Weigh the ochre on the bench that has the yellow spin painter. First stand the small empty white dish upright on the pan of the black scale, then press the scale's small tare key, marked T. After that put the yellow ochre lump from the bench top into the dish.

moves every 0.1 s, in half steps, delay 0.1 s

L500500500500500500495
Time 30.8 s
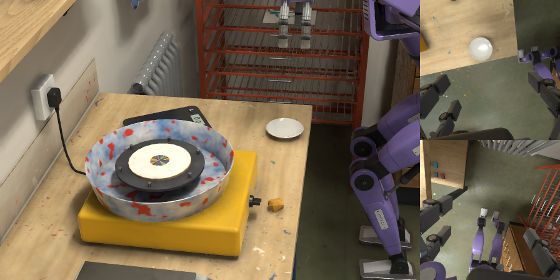C533 R520689769500600500519500598128e564646838 L551687658500600500519500598128e623663636

L499512498
L497534495501498502500e510516494
L495556492500494504500e516534488
L492576491501490509500e522540486
L491588489501488509500e529540487
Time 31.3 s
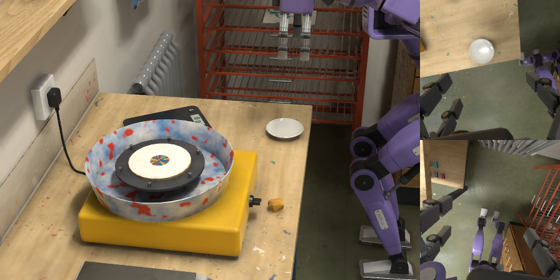C533 R520689769500600500519500598128e564646838 L550696656498600500516500599123e625667635

L490592487502486511500e536532490
L490592487500486512500e538526493
L491594489500486512500e531536493
L491590489501488509500
L492582491501492506500
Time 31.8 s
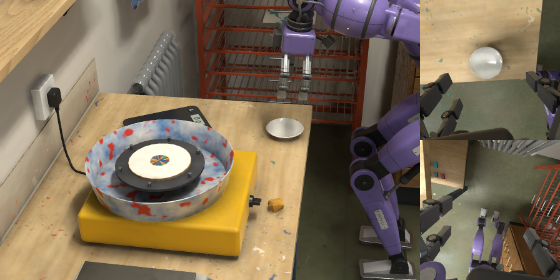C533 R520689769500600500519500598128e564646838 L547725653488599500502500600123e634678632

L495568492
L497552495
L498534497
hold
hold
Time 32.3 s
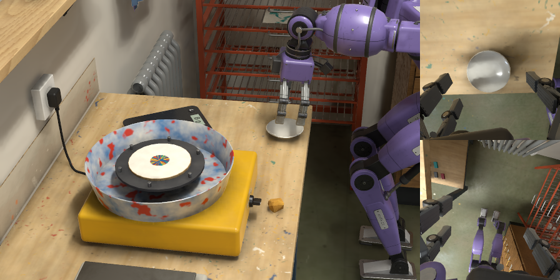C533 R520689769500600500519500598128e564646838 L546737652487599500501500600123e636680632

hold
hold
L497520499
L493540500
L494544501
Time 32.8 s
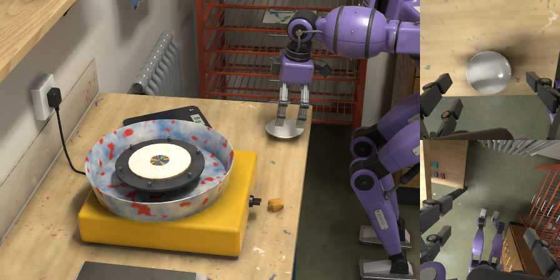C533 R520689769500600500519500598128e564646838 L545740652487599500501500600123e636680632

L498540501e498520497
L500532500e498524497
L500522500
L500510500
hold
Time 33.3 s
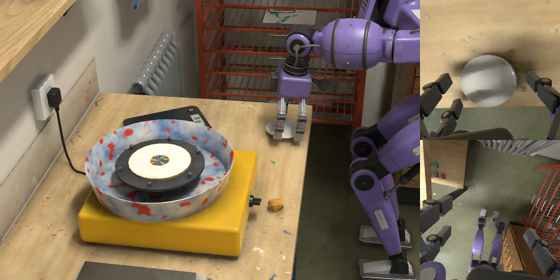C533 R520689769500600500519500598128e564646838 L545749652487599500501500600123e635684631

L500500500
hold
L500500500501500502460
hold
L500500500
hold
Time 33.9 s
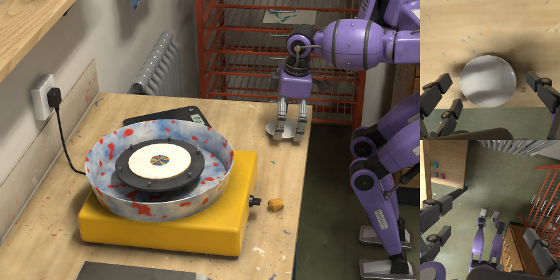C533 R520689769500600500519500598128e564646838 L545749652486599501501500600123e635684631

hold
hold
hold
hold
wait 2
L491480501
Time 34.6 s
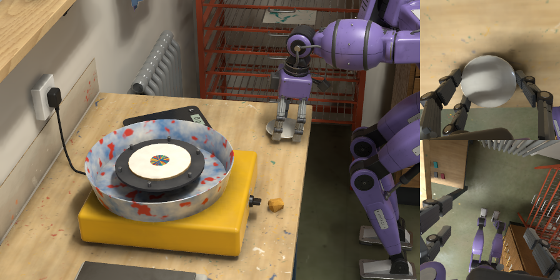C533 R520689769500600500519500598128e564646838 L545749652486599501501500600092e635684631

L479458501
L457446503
L436444507499498498500
L418454508497496499500
L406470509498496501500
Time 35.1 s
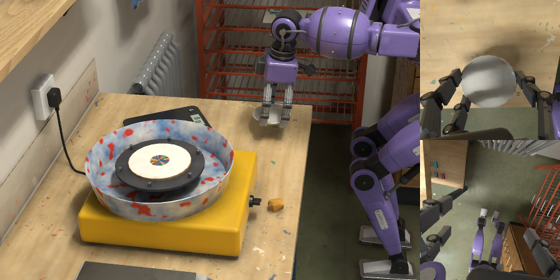C533 R520689769500600500519500598128e564646838 L533737653487599500499500600092e626682632

L402482509
L401492507499496503500
L401496507
L399498508498496501500
L399498508498496501500
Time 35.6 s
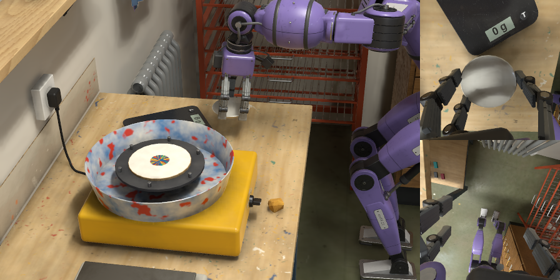C533 R520689769500600500519500598128e564646838 L503733655487599500496499600092e594674641

L399500508499496503500
L401502507498496504500e410494560
L403504506e410504568
L407512506498498501500e415508579
L414514506
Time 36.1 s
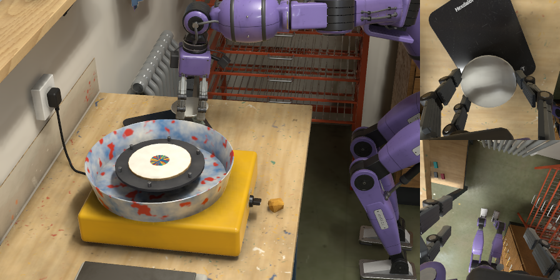C533 R520689769500600500519500598128e564646838 L479734657487599500493499600092e573672656

L434518503
L453520501
L476512499
hold
L500500496
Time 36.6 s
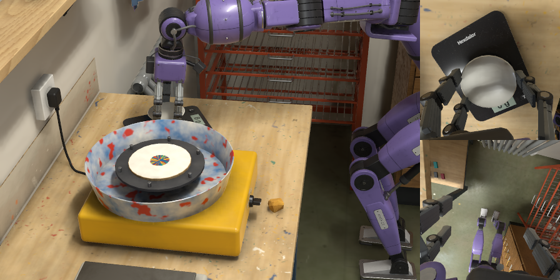C533 R520689769500600500519500598128e564646838 L465738659487599499493500600092e556677674

hold
hold
L500500500
hold
L500506500
L497520499
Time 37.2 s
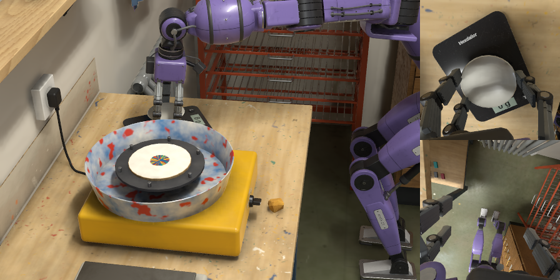C533 R520689769500600500519500598128e564646838 L465738658486599499493500600092e556677674

L497526499
L498524501
L498520501
L500514500
L500508500
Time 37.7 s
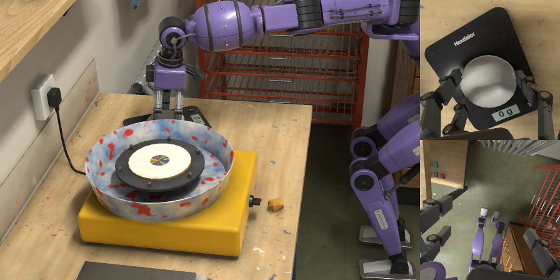C533 R520689769500600500519500598128e564646838 L465744658487599499493500600092e556680674

hold
hold
L500500500500500500516
hold
hold
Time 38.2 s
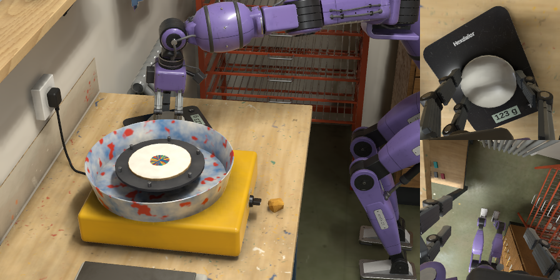C533 R520689769500600500519500598128e564646838 L465745658486599499493500600092e556680674

hold
hold
hold
L500498500
L500484500
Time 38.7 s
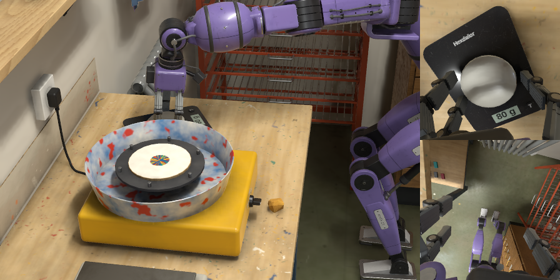C533 R520689769500600500519500598128e564646838 L465744658486599499493500600108e556680674

L504468502
L509454511
L514450522
L514464534
L514484538
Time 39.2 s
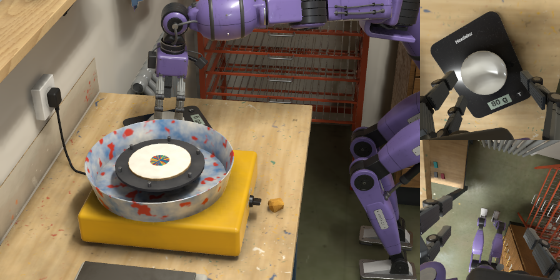C533 R520689769500600500519500598128e564646838 L467734662486599499493500600108e558675672

L509496525
hold
hold
L505500520500498504460
L512498542499494510460
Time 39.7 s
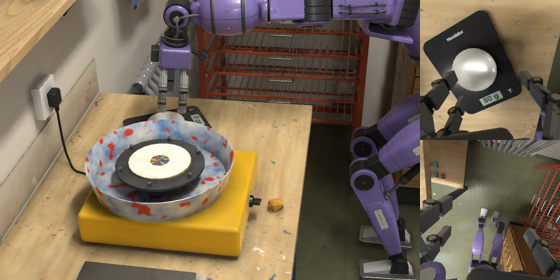C533 R520689769500600500519500598128e564646838 L468733667486599499492500600108e561672669

L514498550498492515460
L514502553499490517500
L513516551500492512460
L511526545501496506460
L507530531
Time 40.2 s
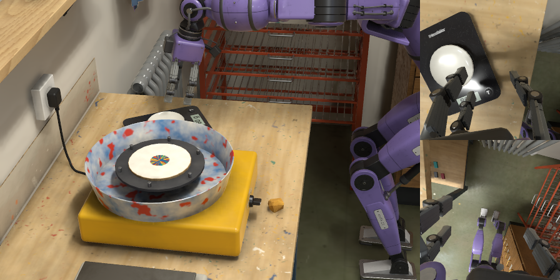C533 R520689769500600500519500598128e564646838 L472736682473596495484501599068e569669661

L506528517501500502500
L504518507
L501508502
L500508500
L500512500
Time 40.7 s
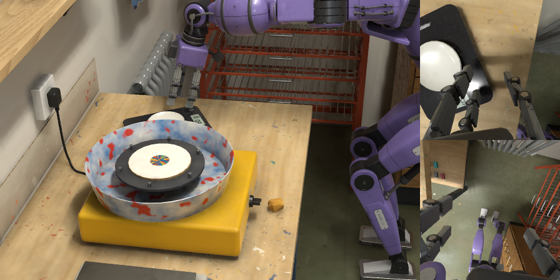C533 R520689769500600500519500598128e564646838 L473741684472596496484500599054e569670661

L500514500
L498510501
L500506500
L500506500
hold
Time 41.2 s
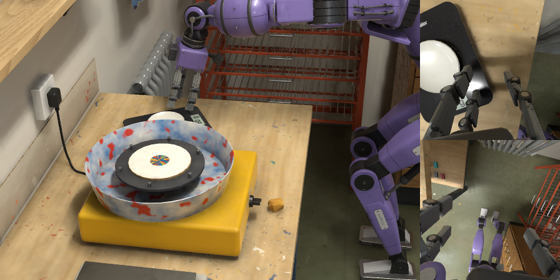C533 R520689769500600500519500598128e564646838 L473742684473596495485500599054e569670661

hold
L510480489
L522454475
L538444451
L553450434
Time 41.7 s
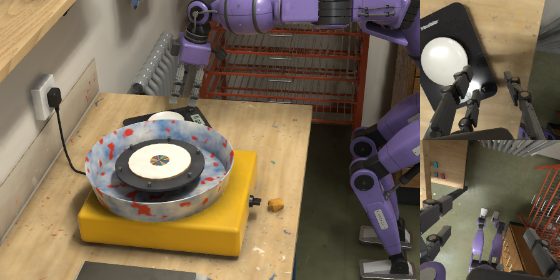C533 R520689769500600500519500598128e564646838 L478734678472596495485500599054e575669655

L563464423502496499500
L567480418501494497500
L568490416501490497500
L569492415501486497500e570522457
L570492416501482497500e567518463
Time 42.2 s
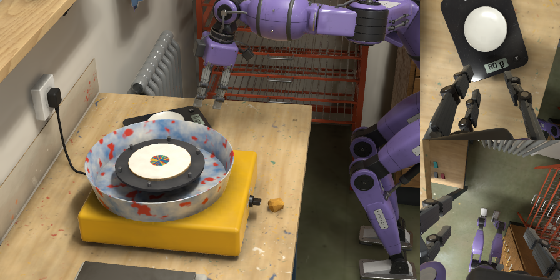C533 R520689769500600500519500598128e564646838 L496728656473596494477499597054e595674641

L570492416501480497500e567520468
L569492415501478497500e563522473
L568492416501478497500e563520477
L568494416501478497500e559514482
L567494414501476497500e554516485
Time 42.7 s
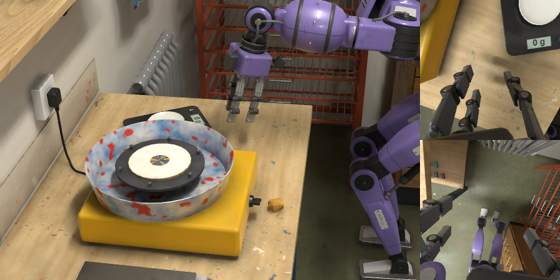C533 R520689769500600500519500598128e564646838 L514726635476597491460499592054e610679635

L566494412500476496500e549518488
L562492410500478496500e540512492
L556494409501478497500e535504495
L550494406501480497500
L539494400499482498500
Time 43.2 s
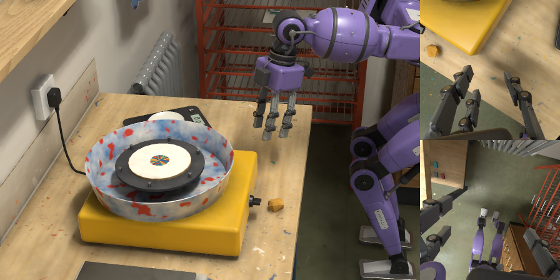C533 R520689769500600500519500598128e564646838 L532724607481597487440499580054e624683631

L526498397499484498500
L506504395499486498500
L488512397499490498500
L480528407
L479542421
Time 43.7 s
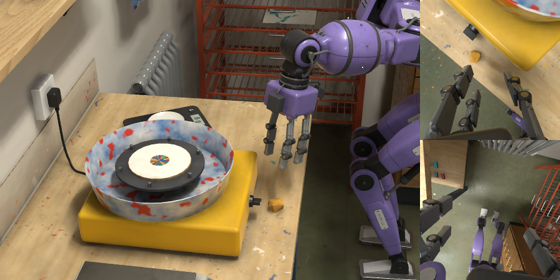C533 R520689769500600500519500598128e564646838 L534726582484598486432499573054e617682633

L482544441
L486536462
L488520481
L494506494
hold
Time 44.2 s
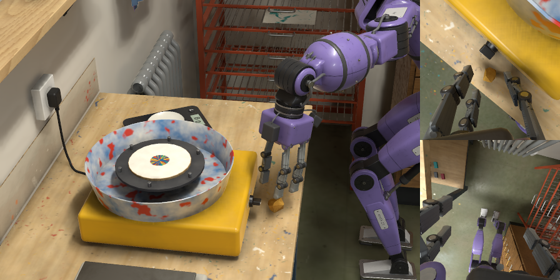C533 R520689769500600500519500598128e564646838 L531735570484598485432500573054e603681636

L500500500498500501500
hold
hold
L494520494e485492507
L492538486
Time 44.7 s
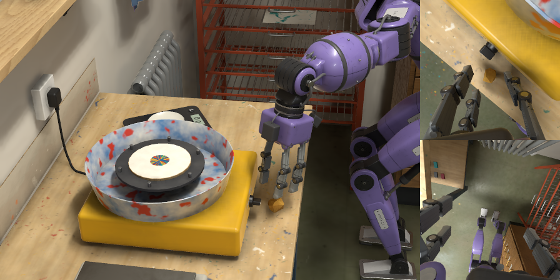C533 R520689769500600500519500598128e564646838 L531735570483597485432500573054e604681636

L493540488
L495536492
L498528497
L499518498
L499510498
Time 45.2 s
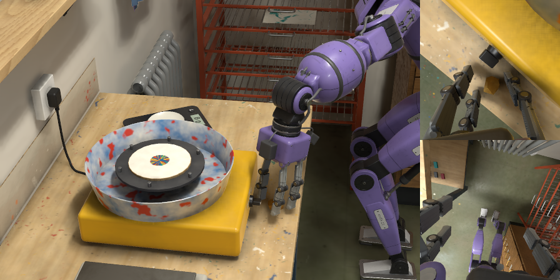C533 R520689769500600500519500598128e564646838 L530746568484597485432500573054e598681638

hold
L500500500
hold
hold
L500500500500500500464
hold
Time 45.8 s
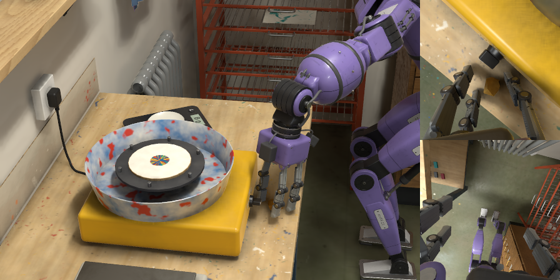C533 R520689769500600500519500598128e564646838 L530746568483597485432500573054e598681638

hold
hold
hold
hold
hold
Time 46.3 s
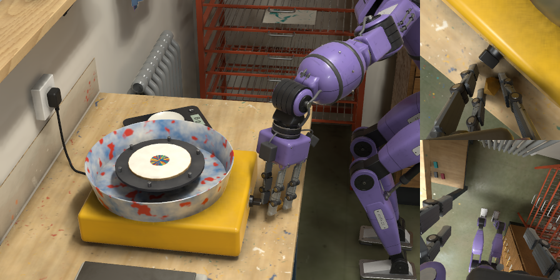C533 R520689769500600500519500598128e564646838 L530746568484597485432500573033e598681638

hold
L503480505
L507458515
L512452530
L514454545500502500500e563510477
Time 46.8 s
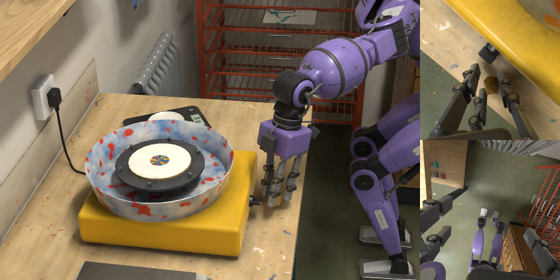C533 R520689769500600500519500598128e564646838 L531739571484597484432500573027e605681636

L516458556
L515468578501504502500
L520476596502506499500
L520484605502508499500
L514492609503508501500e551508494
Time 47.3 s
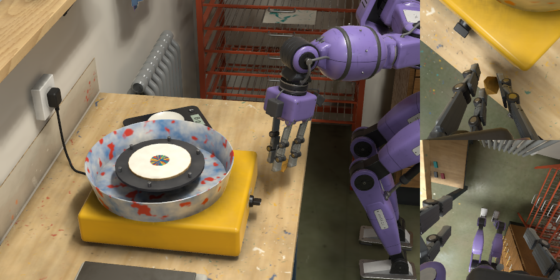C533 R520689769500600500519500598128e564646838 L535730590482597483434501575027e622684632

L499496609503508501500e529500498
L483496605503508498500e498494501
L461496600503508498500
L443498594502510499500
L430498584500510500500
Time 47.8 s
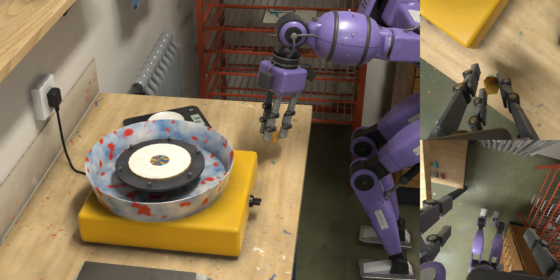C533 R520689769500600500519500598128e564646838 L528728621481597485440500580027e623683631

L420500573501510502500
L412500564501508502500
L407498555501508502500
L405498552499508503500
L405500547499508503500
